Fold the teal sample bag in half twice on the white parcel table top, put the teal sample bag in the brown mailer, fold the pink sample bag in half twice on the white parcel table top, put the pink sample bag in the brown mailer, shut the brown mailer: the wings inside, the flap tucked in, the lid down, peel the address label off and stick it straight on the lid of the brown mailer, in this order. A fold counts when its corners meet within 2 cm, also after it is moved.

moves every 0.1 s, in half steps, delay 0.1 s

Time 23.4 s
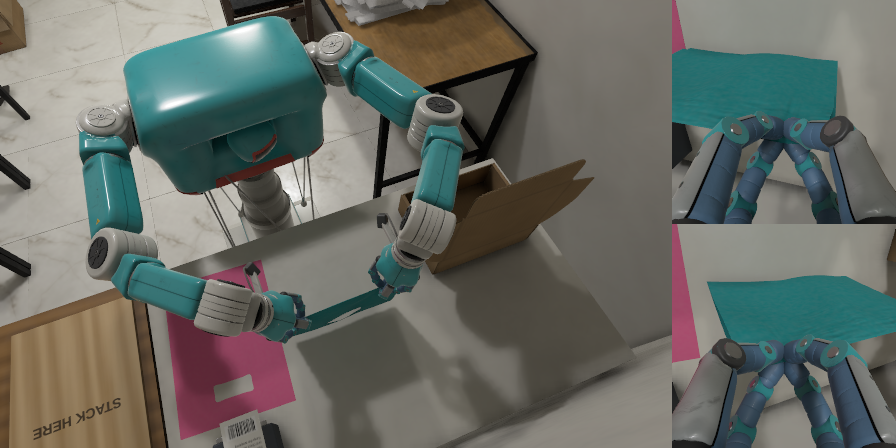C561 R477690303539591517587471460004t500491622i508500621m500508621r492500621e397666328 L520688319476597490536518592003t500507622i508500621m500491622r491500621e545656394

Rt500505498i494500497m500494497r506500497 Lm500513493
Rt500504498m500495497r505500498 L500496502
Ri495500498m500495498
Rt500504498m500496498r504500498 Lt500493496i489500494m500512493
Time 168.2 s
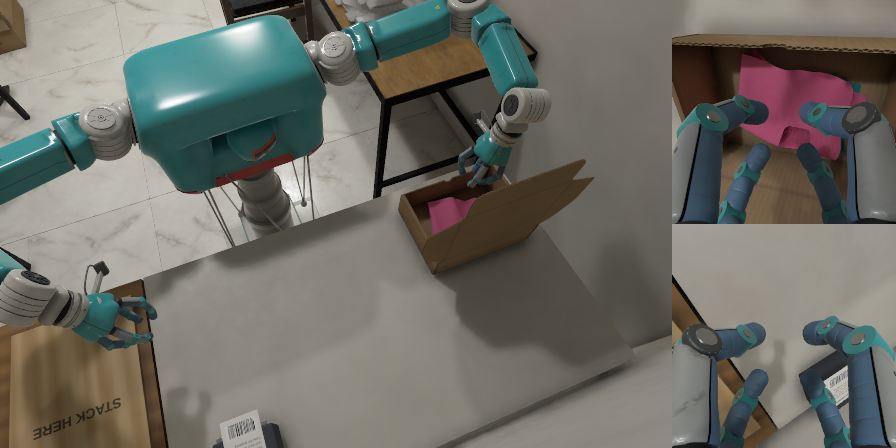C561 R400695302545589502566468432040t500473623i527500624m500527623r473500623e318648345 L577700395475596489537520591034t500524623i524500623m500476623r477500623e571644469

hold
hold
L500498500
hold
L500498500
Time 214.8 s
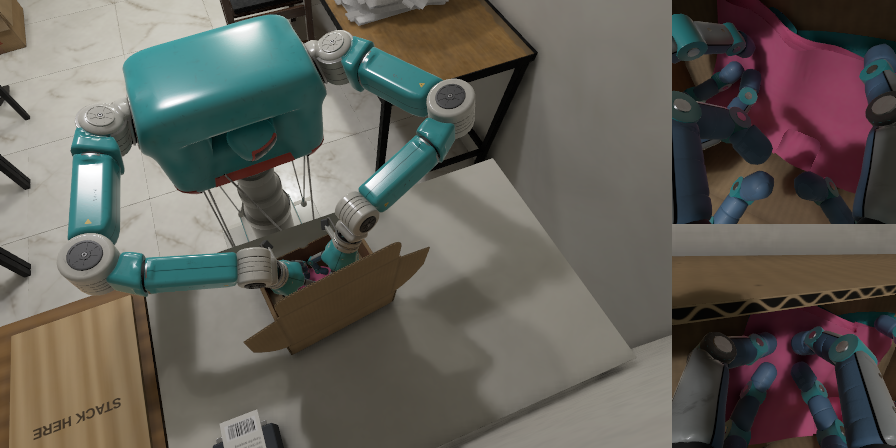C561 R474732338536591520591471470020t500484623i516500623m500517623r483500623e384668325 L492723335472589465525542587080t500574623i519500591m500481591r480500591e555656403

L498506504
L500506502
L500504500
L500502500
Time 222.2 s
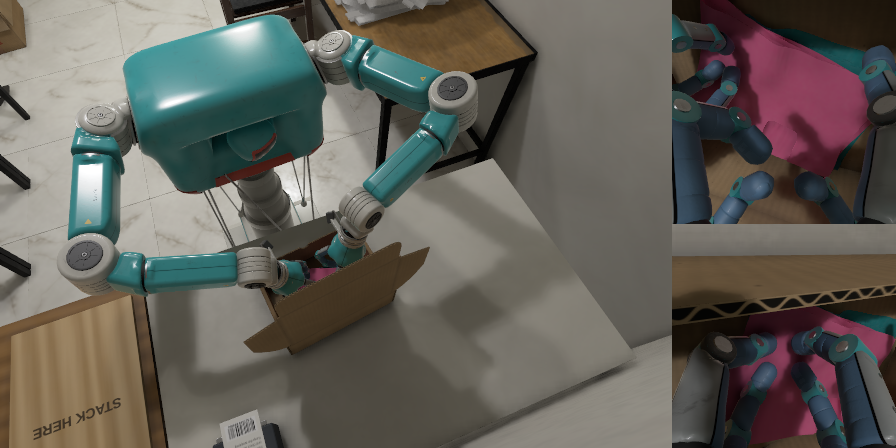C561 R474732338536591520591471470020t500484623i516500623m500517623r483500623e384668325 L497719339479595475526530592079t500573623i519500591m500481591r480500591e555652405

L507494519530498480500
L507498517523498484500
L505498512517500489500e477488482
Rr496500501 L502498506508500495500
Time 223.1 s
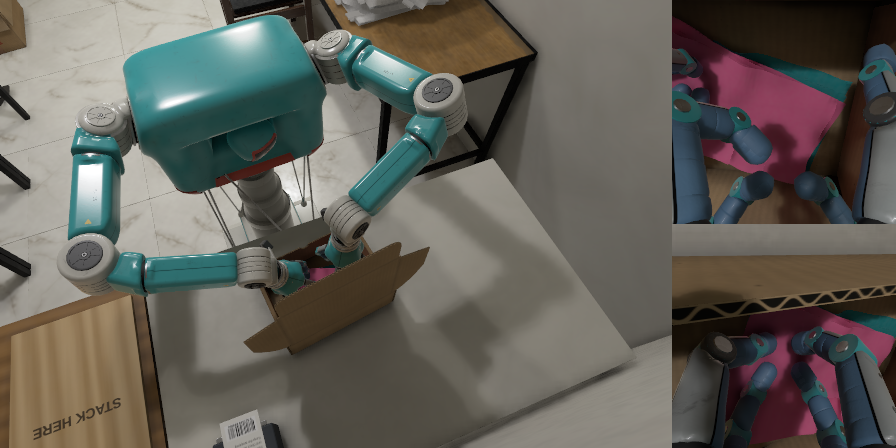C561 R474732338536591520591471470023t500482623i518500623m500518623r482500623e384668325 L499718343494600497527505596080t500574623i519500591m500481591r480500591e547647398

R500486502t500482500i509500500r483500500
R498474502t500487500r486500500
R498458502t500495500
R500450502t500505499i493500498m500493498r507500498
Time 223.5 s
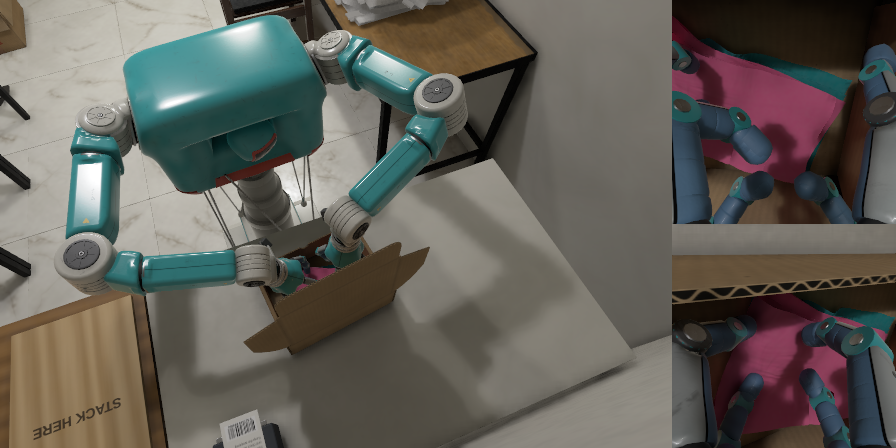C561 R473727338535591520591471470049t500464623i526500623m500526623r465500623e383666324 L499718343493600497527505596080t500574623i519500591m500481591r480500591e547647398

R500456502t500518495i479500491m500479491r525500492
R500468502t500505500i502500500m500502500r504500500
R500482502t500502501i508500502m500508502r499500502
hold
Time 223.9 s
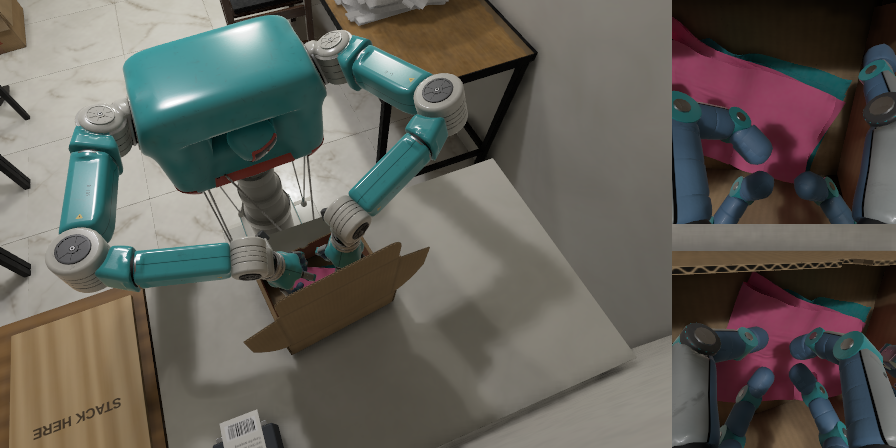C561 R474721338535591520591471470034t500474622i521500621m500521622r476500622e383662324 L499718343493600497527505596080t500574623i519500591m500481591r480500591e547647398

hold
hold
R492476499 L498484502
R482450497 L496470504
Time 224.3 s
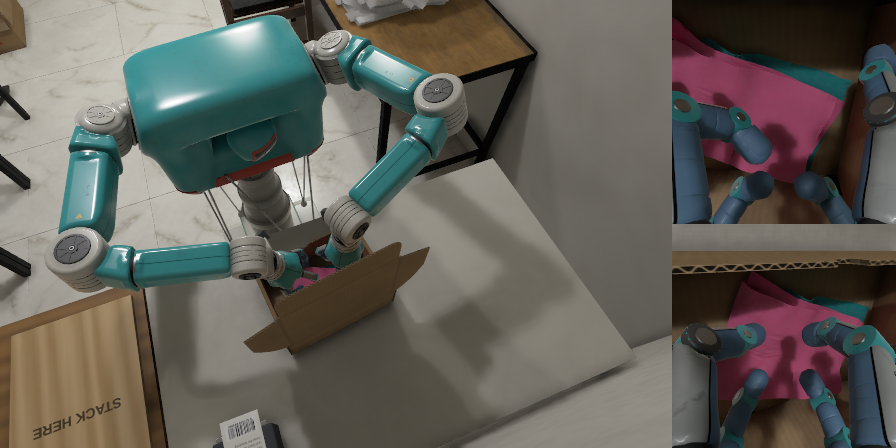C561 R473720338535591520591471470040t500473623i526500623m500526623r473500623e383662324 L499718343493600497527505596080t500574623i519500591m500481591r480500591e547647398

R473424492504502500500e472460498 L490454505498500502500
R463410485508506501500e462454499 L481446509498500504500e501474510
R454408472520516500500e448466500 L463446515493500513500e498480504
R445414462532528501500 L440450523488500523500e515482519
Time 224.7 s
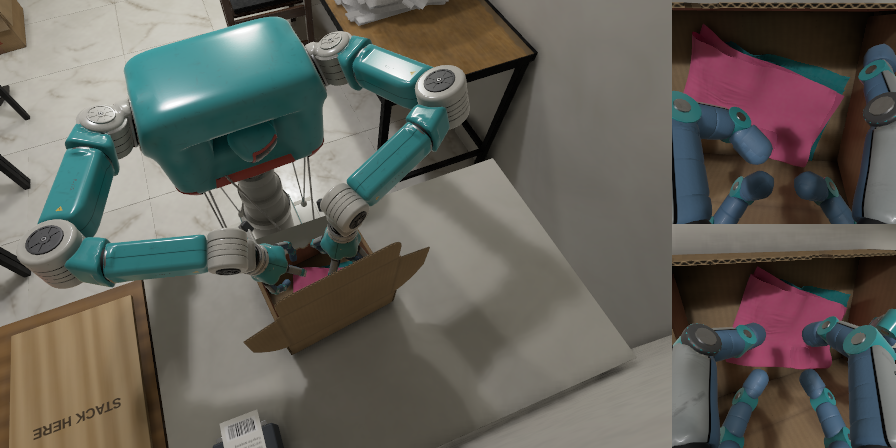C561 R467703335536590523590473465040t500473623i526500623m500527623r473500623e377655324 L495708344491599495527507596080t500574623i519500591m500481591r480500591e547643399

R438428451542536503500 L425462532484500531500
R438432447546538502500 L421462534481500533500
R447446458540534501500 L431470531486500527500
R462462471528524500500 L450478520490500521500
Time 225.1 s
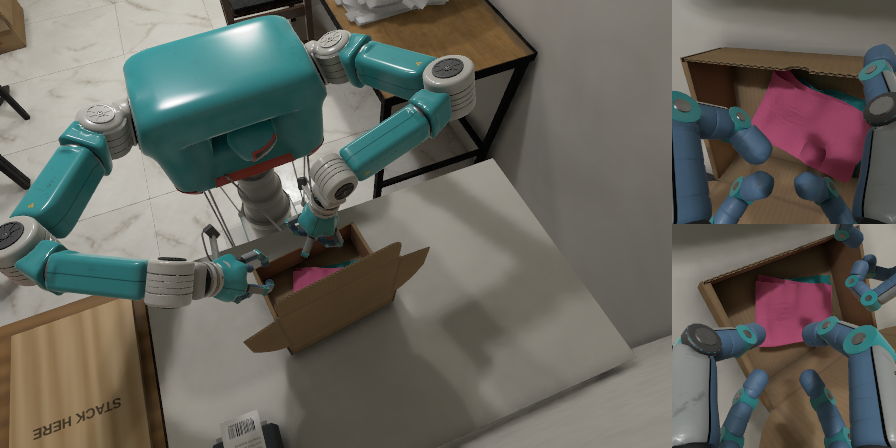C561 R454688324544581539576490436040t500473623i526500623m500527623r473500623e363652324 L479700350470594483524525594080t500574623i519500591m500481591r480500591e551641403

R481480486514512501500 L475490512495500512500
hold
R500496502500500500500 L500496502
hold
hold
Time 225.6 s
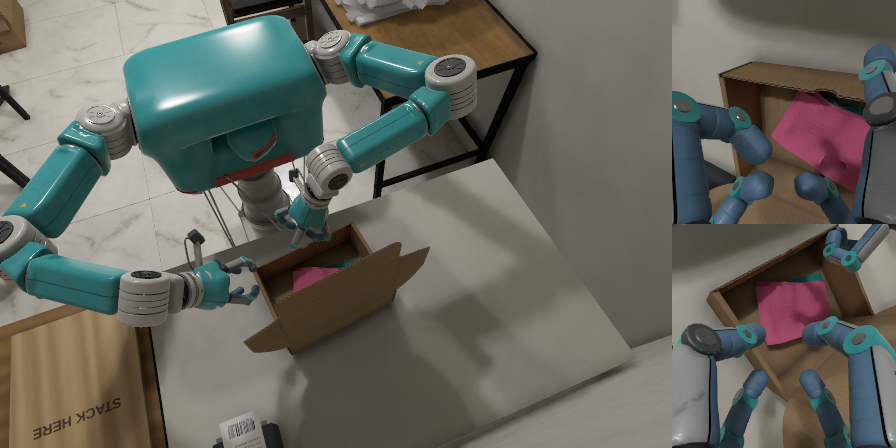C561 R450684322547577543571496430040t500473623i526500623m500527623r473500623e359652325 L474698352463591480522529593080t500574623i519500591m500481591r480500591e552641404

hold
Li501500503m500499503r499500504
Li508500518m500492518r492500518
Li528500531m500472531r472500531
Li542500528m500458528r458500528
Li544500514m500456514r456500514
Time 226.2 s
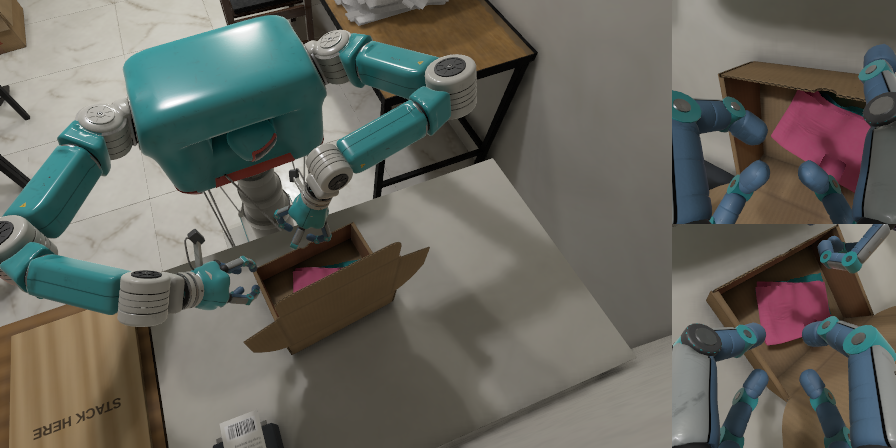C561 R450684322547577543571496430040t500473623i526500623m500527623r473500623e359652325 L474698352463591480522529593089t500574623i528500610m500472610r472500609e552641404

hold
Li514500498m500486498r487500498
Lm500496499r496500499
Lt500499499
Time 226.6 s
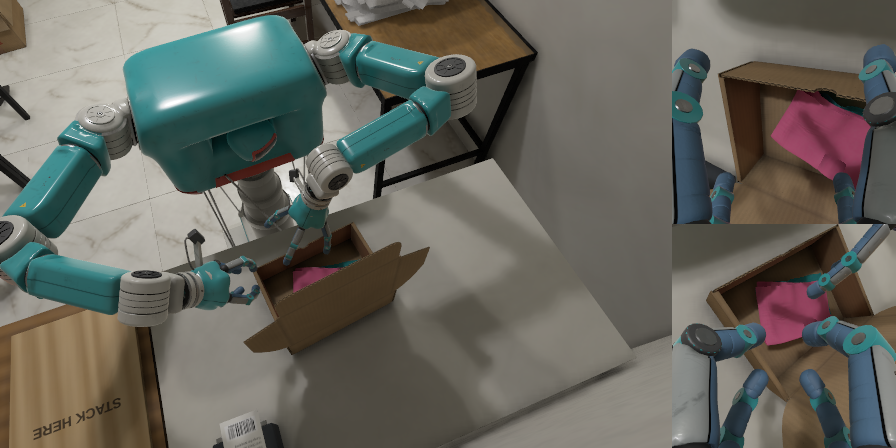C561 R450684322547577543571496430040t500473623i526500623m500527623r473500623e359652325 L474698352463591480522529593126t500574623i572500624m500428623r428500623e552641404

R498492496504504500500 L498500502t500490500i492500500m500508500r508500500
R497482486510510499500 L496502500t500487500i488500500m500512500r512500500
R494468475518516499500 L492504499t500488500i489500500r511500500
R491456463528524500500 L488508501t500492499i490500499m500509499r510500499
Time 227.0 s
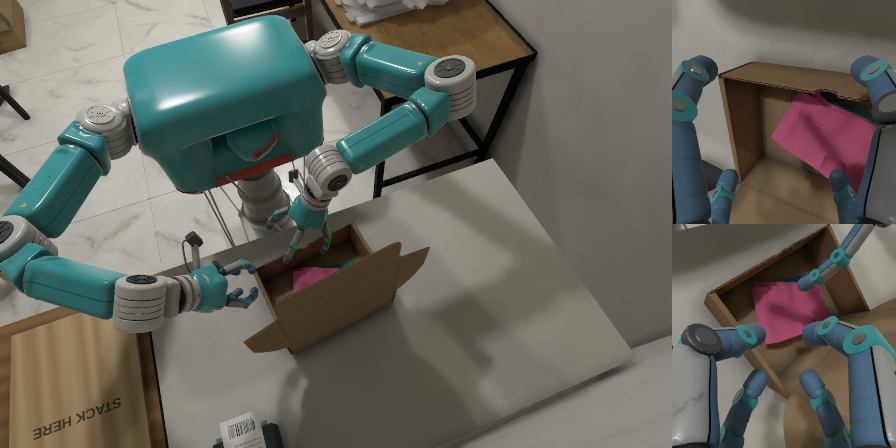C561 R450682320549575545567500426040t500473623i526500623m500527623r473500623e359652325 L473698352463591480522529593112t500563623i563500624m500437624r437500624e552642404

R491446457534528501500 L486510501t500494500i490500500m500510500r511500500
R490444455536530501500 L486510501t500495500i489500500m500511500r511500500
R490444455534532501500 L486510499t500495500i489500500m500511500r512500500
R490444455534530501500 L486510501t500494500i489500500m500511500r511500500
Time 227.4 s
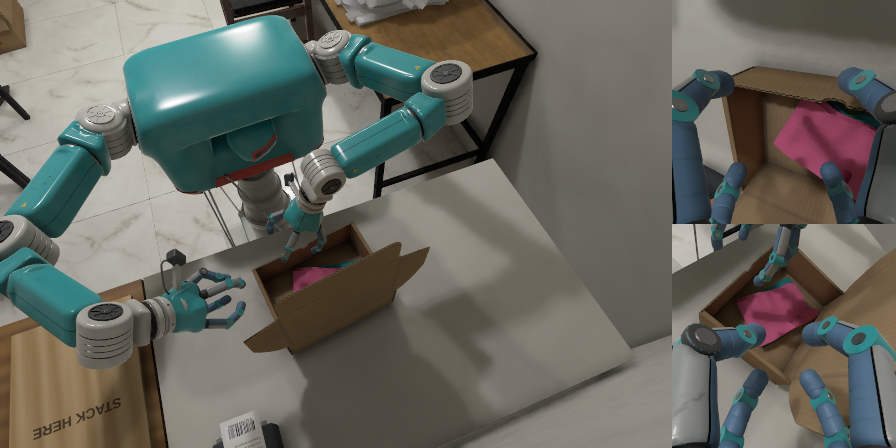C561 R448671310559563551550521416040t500473623i526500623m500527623r473500623e360652325 L471701352463591480522529593093t500555623i551500624m500449624r450500623e550643402

R493446457534530499500e512508497 L488510501t500492500i489500500m500511500r512500500
R497448460534530499500e516516495 L488512501498502500500t500492500i488500500m500512500r512500500
R505454462532528501500e524512496 L488516499t500491500i488500500m500512500r512500500
R521460466530526500500e539508495 L492518501t500491500i488500500m500512500r512500500
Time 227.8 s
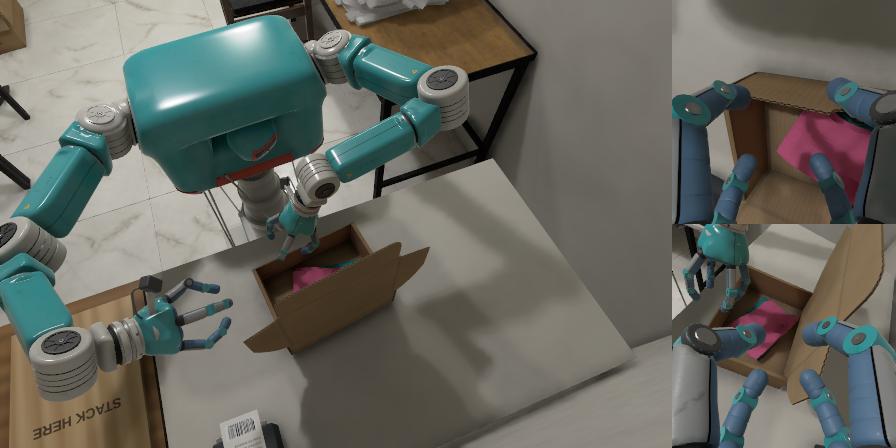C561 R448658299572548550528546416040t500473623i526500623m500527623r473500623e364653324 L467705351463591480523530593068t500544623i536500624m500464624r465500623e548645399

R538466475528524500500e542508497 L496518502t500488500i487500500m500513500r513500500
R550474480524522500500e544504501 L498524504t500488500i492500500m500511500r506500500
R547480486520518500500 L498524502t500488500i494500500m500506500r506500500
R539486491514514501500 L498522502t500488500i496500500m500504500
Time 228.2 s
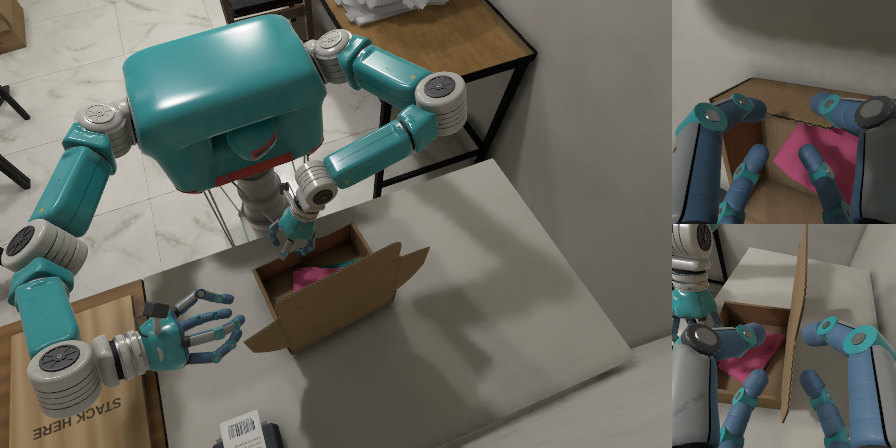C561 R456653294579540546515560422040t500473623i526500623m500527623r473500623e372654324 L467710351463591480522530593043t500532623i525500624m500475624r475500624e547646398

R527488494508508501500 L500520502t500493498i486500495m500513495r514500495
R512492499504504500500 L500520502t500497500i498500500m500502500r502500500
L500516502t500498500i501500500m500499500
L498510502
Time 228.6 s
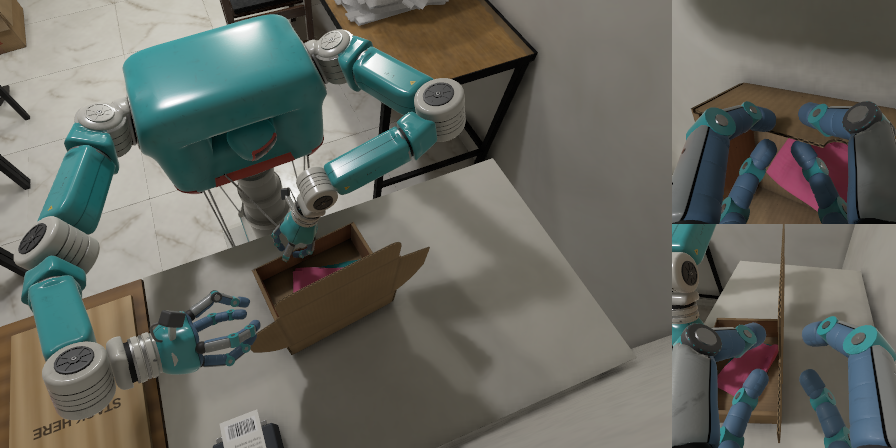C561 R462651293581538544511565425040t500473623i526500623m500527623r473500623e377653324 L467715351463591480522530593028t500523623i518500622m500482622r482500622e547649397

L498506502
R500498502
hold
hold
L500496502
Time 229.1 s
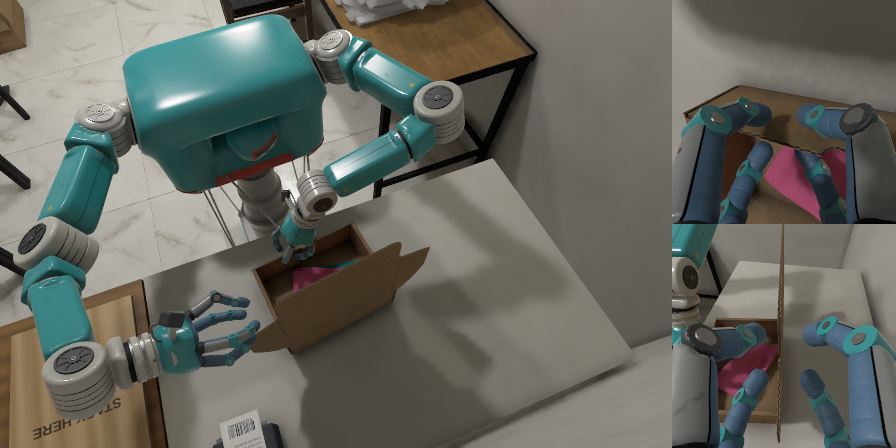C561 R461651292581538544511565425040t500473623i526500623m500527623r473500623e377653324 L467716351463591480522530593030t500522623i521500623m500479623r479500624e547651397

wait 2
R500496504
L500496502
hold
R498496502
hold
Lt500496500i496500500m500504500r505500499
Li495500500r506500499
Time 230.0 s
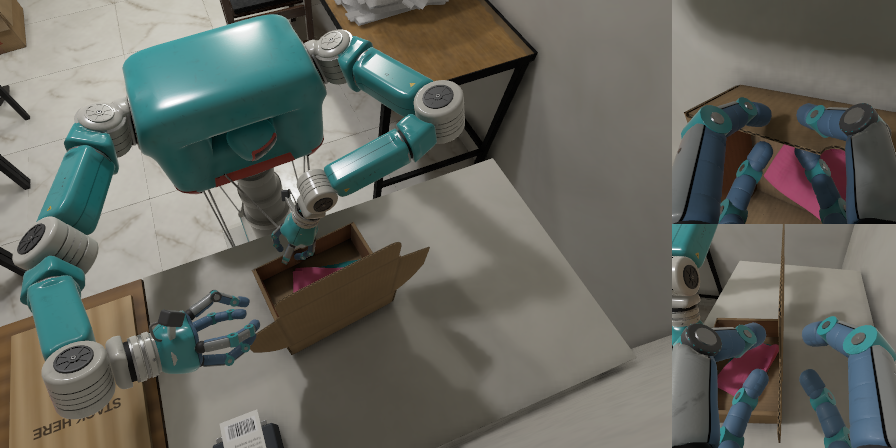C561 R461651293581538544511565425040t500473623i526500623m500527623r473500623e377653324 L467716351463591480522530593029t500522623i521500623m500479623r479500624e547650397

Lt500496500m500505500r506500500
Lt500496500i495500500m500505500r505500500
Lt500496500i495500500m500505500r505500500
Lt500496500i495500500m500505500r505500500
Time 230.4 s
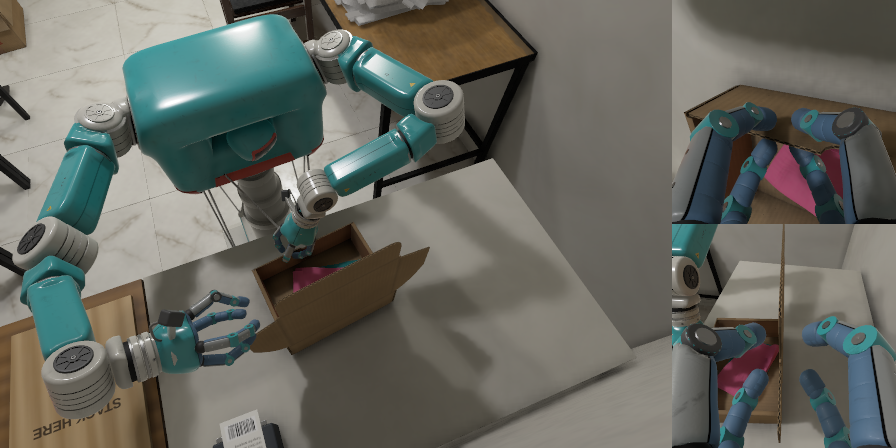C561 R461651293581538544511565425040t500473623i526500623m500527623r473500623e377653324 L467716351463591480522530593019t500516623i516500623m500484623r486500623e547650397

Lt500496500i495500500m500505500r501500500
Lt500496500i495500500m500505500r499500500
Lt500495500i495500500m500506500
Lt500495501i494500500m500501500
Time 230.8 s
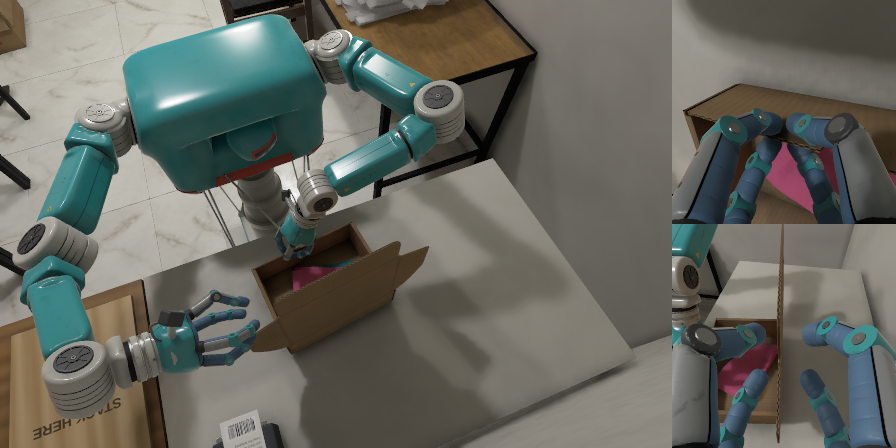C561 R461651293581538544511565425040t500473623i526500623m500527623r473500623e377653324 L467716351463591480522530593008t500510623i510500624m500489624r487500623e547650397

Lt500495500i496500500m500500499
Lt500497498i494500497m500508496r506500498
Lt500493494i488500491m500516491r513500493
Lt500489492i481500487m500523487r519500489
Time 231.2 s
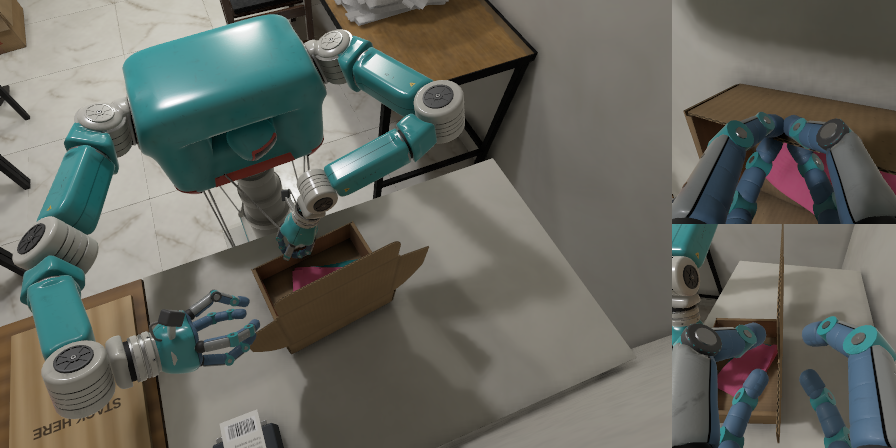C561 R461651293581538544511565425040t500473623i526500623m500527623r473500623e377653324 L467716351463591480522530593004t500508623i508500623m500491623r490500622e547650397

Lt500488492i481500487m500521487
Lr514500492
Lm500519488
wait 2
R511502509
R527508516502502500500
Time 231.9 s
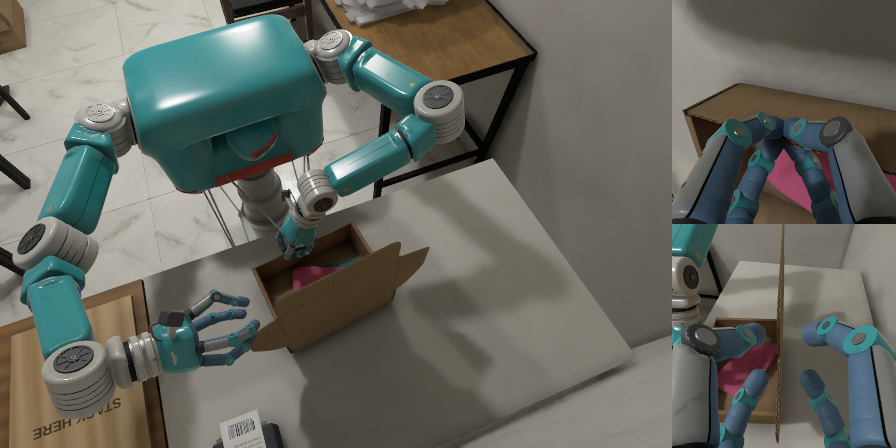C561 R462652293581538544511565425040t500473623i526500623m500527623r473500623e377653324 L467716351463591480522530593002t500507622i507500623m500492623r491500621e547650397

R544518524504502500500
R554522528
R548520528
R538514523 Lm501519488
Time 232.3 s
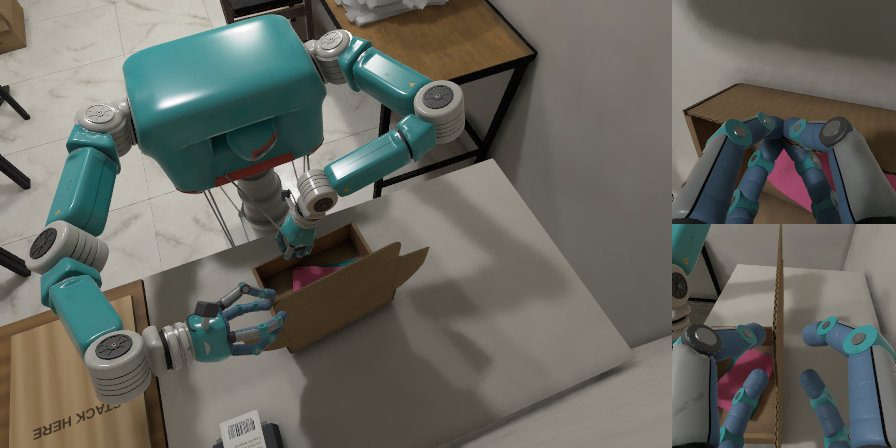C561 R472656298582537544510566426040t500473623i526500623m500527623r473500623e380656324 L467716351463591480522530593002t500507622i507500623m500492623r491500621e547650397

R525508516 Lm501519488
R515504511 Lm502519488
R508502507 Lm502519488
Lm502519488
